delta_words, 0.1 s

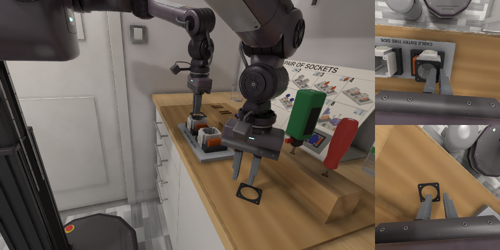R 138 267 332, 0 100 0, -88 0 47, 23. L 44 226 643, 0 100 0, -30 0 96, 7. Base. Camera 317, 2 41 91, 100 -5 0

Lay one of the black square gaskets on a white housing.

R right 0 L right 1 down 8 near 1 tipaway 0 close 7 B500500500
